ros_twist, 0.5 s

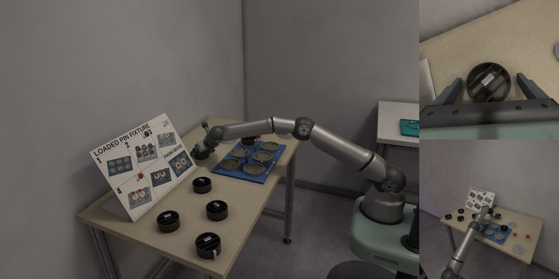R 863 63 28, 66 -33 -68, -45 -89 0, 106. Base. Camera 162 1132 699, 47 -77 -43, -87 -48 -8

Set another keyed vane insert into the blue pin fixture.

twist: {linear: {x: -0.001, y: 0.000, z: 0.006}, angular: {x: 0.00, y: 0.00, z: 0.00}}
gripper: {position: 0.070}
cmd_vel: {linear: {x: 0.000, y: 0.000}, angular: {z: 0.000}}
